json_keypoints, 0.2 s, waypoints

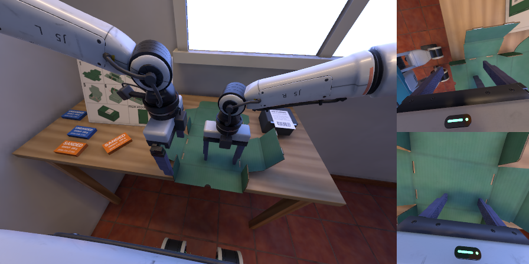R 423 -32 815, 0 0 -100, -2 -100 0, 95. L 371 116 905, 6 0 -100, 100 -2 6, 124. Base. Head 8 47. Camera 147 11 1246, 68 10 -73, 14 -99 0
{"right": {"points": [422.7, -32.2, 934.8, 424.5, 25.4, 814.8, 421.9, -89.8, 814.8]}, "left": {"points": [364.5, 115.7, 1024.7, 443.4, 114.6, 909.0, 299.4, 117.4, 900.7]}, "base": [0.0, 0.0, 0.000], "head": [0.141, 0.821]}

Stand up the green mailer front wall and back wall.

{"right": {"points": [423.4, -34.9, 923.1, 424.7, 23.2, 803.1, 422.2, -93.1, 803.1]}, "left": {"points": [364.4, 116.1, 974.7, 443.3, 112.0, 859.1, 299.5, 119.9, 850.6]}}
